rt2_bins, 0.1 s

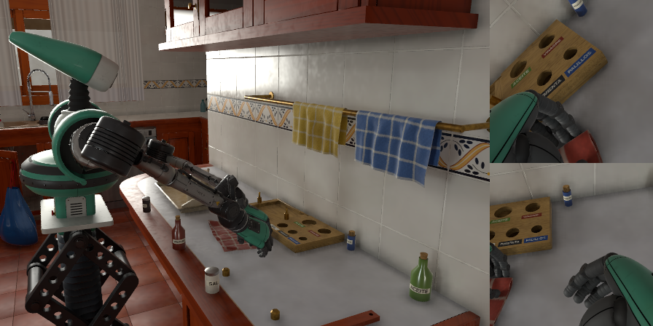R 414 -340 93, 12 64 -76, 91 -37 -17, 37, tips 15 21 125, 21 72 125, 4 73 125, -12 73 122, -28 76 109. L 515 -193 15, -1 -1 -100, -99 13 1, 28, tips 15 -26 124, 21 -69 125, 4 -69 125, -13 -69 121, -28 -72 109. Base. Camera -86 -1313 591, 43 87 -23, 90 -45 -1

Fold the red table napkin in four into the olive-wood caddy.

0 128 128 128 128 128 128 157 128 128 128 128 128 128 128 128 128 128 128 128 128 128 128 128 128 127 128 128 128 180 128 128 128 128 129 128 128 129 128 128 129 128 128 130 128 128 128 128
